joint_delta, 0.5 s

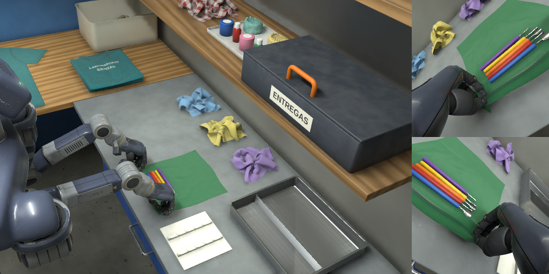R joints -93 61 90 89 -59 -54 -3, 453 80 17, -3 0 -100, 99 10 -4, 0, tips 15 45 122, 21 55 125, 4 53 124, -12 50 122, -28 52 109. L joints 86 28 -79 110 29 -77 1, 447 299 20, -3 0 -100, -100 5 3, 0, tips 16 -46 124, 21 -59 125, 3 -48 125, -13 -49 122, -27 -51 109. Torso joints 549. Base. Camera 98 -885 1126, 37 69 -62, 89 -44 4

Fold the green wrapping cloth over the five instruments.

R520519480499489475485500t504523488i499482493m500494498r500499500l500499500 L453534537501520476527500t503472484i499515494m502508496r500501500l500500500 B500500500
